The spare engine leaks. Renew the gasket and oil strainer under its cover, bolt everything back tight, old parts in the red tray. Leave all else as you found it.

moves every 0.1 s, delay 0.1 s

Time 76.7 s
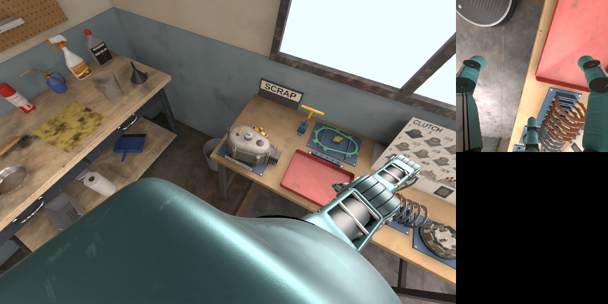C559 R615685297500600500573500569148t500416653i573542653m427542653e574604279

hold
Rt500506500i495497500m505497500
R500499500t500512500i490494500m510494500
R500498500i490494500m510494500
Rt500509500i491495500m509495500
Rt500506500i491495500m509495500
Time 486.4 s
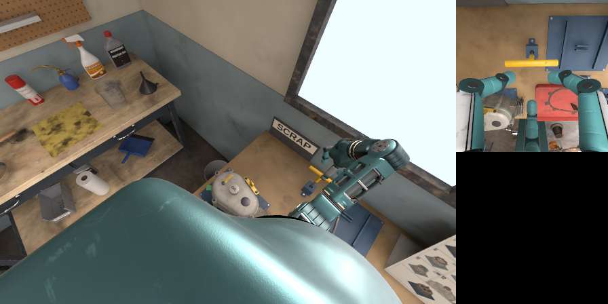C559 R595661324500600501524501403062t500460652i534520652m466520652e551632272

R488488488t500492500
R490491490499500500500
R494495494
R498498498
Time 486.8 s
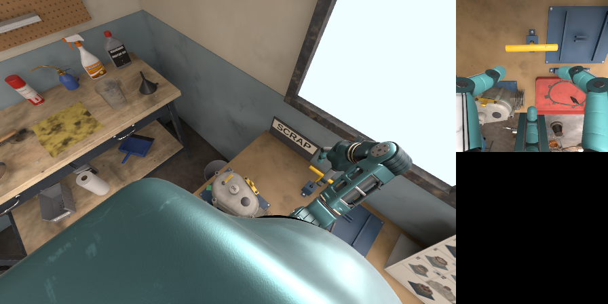C559 R590656319500600500524500403089t500447652i546526652m454527652e548635270

hold
hold
hold
hold
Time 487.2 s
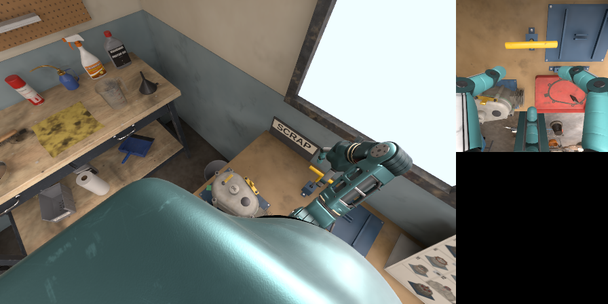C559 R589656319500600500524500403090t500446652i546527652m454527652e548635270

hold
hold
hold
hold
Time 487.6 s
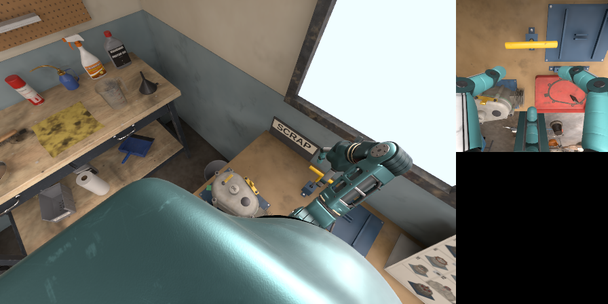C559 R589656319500600500524500403090t500446652i546527652m454527652e548635270

hold
hold
hold
hold
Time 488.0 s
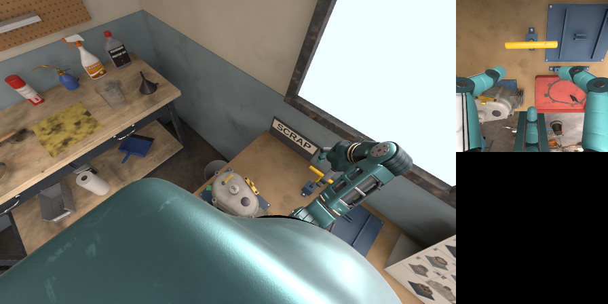C559 R589656319500600500524500403090t500446652i546527652m454527652e548635270

done
